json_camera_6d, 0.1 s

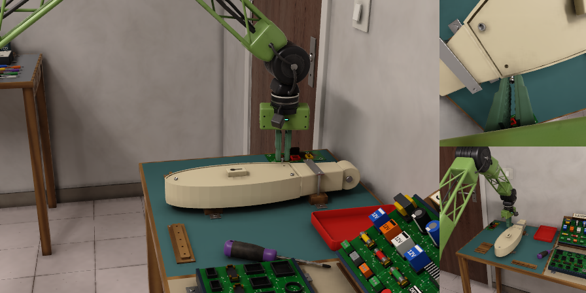R 149 35 1426, 0 93 36, -100 -1 2, 8. Base. Camera 1414, 0 -93 -36
{"arm": {"position": [0.149, 0.035, 1.426], "rotation": [-0.023, 0.361, -0.932, -1.000, -0.009, 0.021], "gripper": 0.008}, "base": [0.000, 0.000, 0.000]}

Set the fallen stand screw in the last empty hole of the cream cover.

{"arm": {"position": [0.149, 0.035, 1.424], "rotation": [-0.023, 0.359, -0.933, -1.000, -0.009, 0.021], "gripper": 0.008}, "base": [0.000, 0.000, 0.000]}
